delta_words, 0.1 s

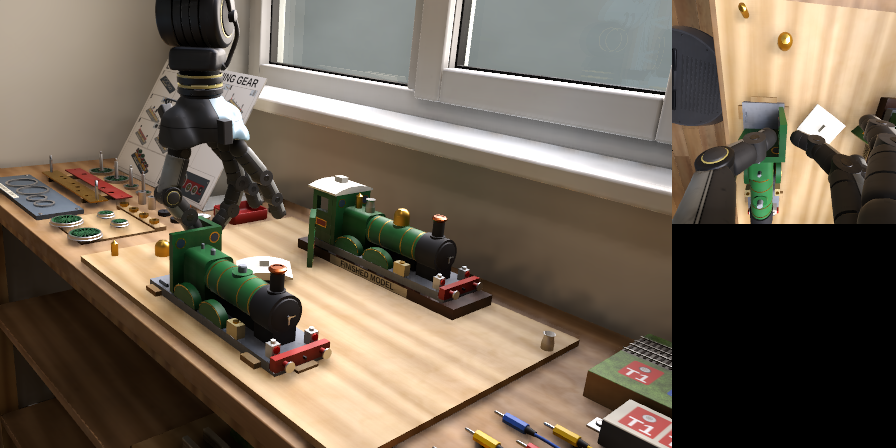R -165 288 890, 5 100 5, 74 -7 67, 18, tips 0 -22 175, 30 104 171, 0 19 178, -30 104 172. Camera 397, 2 30 95, 100 -7 0

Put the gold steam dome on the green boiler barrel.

R right 0 open 2t500498500i500515491m500501500r500517488
